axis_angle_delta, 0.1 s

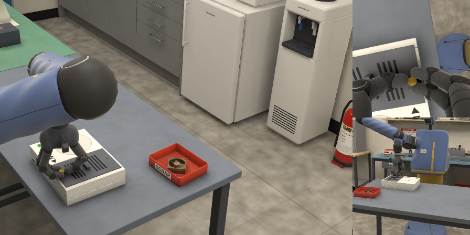R 547 -219 68, 0 -1 -100, -95 30 0, 3, tips 0 -16 159, 15 8 160, -15 11 160. Camera 14 -1387 1020, 55 66 -51, 79 -62 5

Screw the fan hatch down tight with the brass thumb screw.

position: -0.2 0.0 0.1; rotation: 0.00 0.00 -1.00 23.5; gripper: 0.0; thumb: 0.0 0.7 -0.5; index: 0.0 -0.5 -0.3; middle: 0.0 -0.5 -0.3
